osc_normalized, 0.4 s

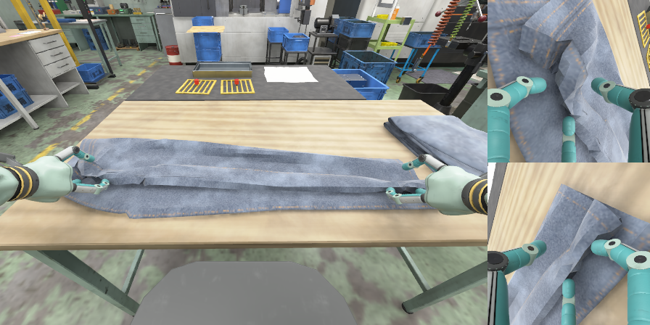R 433 -404 44, 77 -3 -64, -64 3 -77, 64, tips 0 -40 146, 35 20 147, -35 20 147. L 461 399 45, 77 0 -64, 64 1 77, 64, tips 0 40 147, 35 -20 146, -35 -20 147. Base. Head 0 41. Camera 107 0 400, 75 0 -66, 0 -100 0

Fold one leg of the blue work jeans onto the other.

[-0.010, 0.000, 0.006, 0.000, 0.000, 0.000, 0.09, 0.000, 0.000, 0.000, 0.000, 0.000, 0.000, 0.000, 0.000, 0.000, -0.009, -0.001, 0.005, 0.000, 0.000, 0.000, 0.10, 0.000, 0.000, 0.000, 0.000, 0.000, 0.000, 0.000, 0.000, 0.000, 0.000, 0.000, 0.000, 0.000, 0.000]
